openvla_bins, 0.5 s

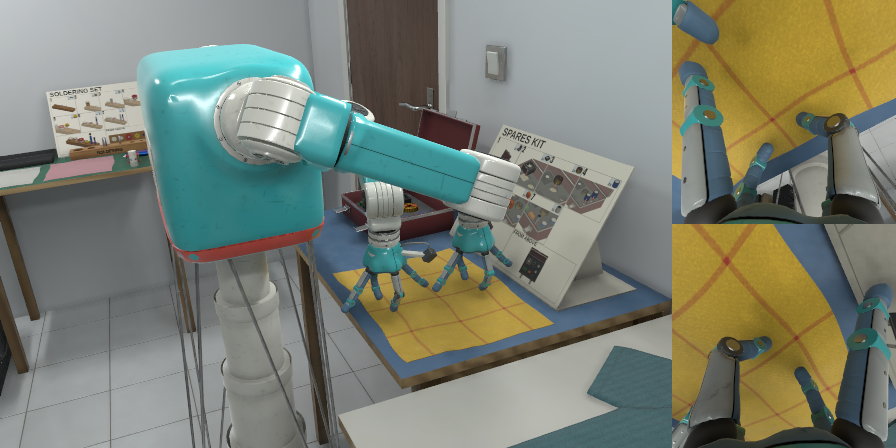R 287 116 1249, 9 93 36, 46 29 -84, 40, tips 0 -27 123, 95 0 110, 0 27 123, -95 0 110. L 100 151 1196, 6 92 38, 46 31 -83, 40, tips 0 27 124, 93 0 111, 0 -27 123, -92 0 112. Base. Camera 620, -7 -92 -37

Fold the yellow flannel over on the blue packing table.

129 141 133 129 128 128 81 128 128 128 128 128 128 128 128 128 128 128 128 129 141 133 128 128 128 81 128 128 128 128 128 128 128 128 128 128 128 128 128 128 128
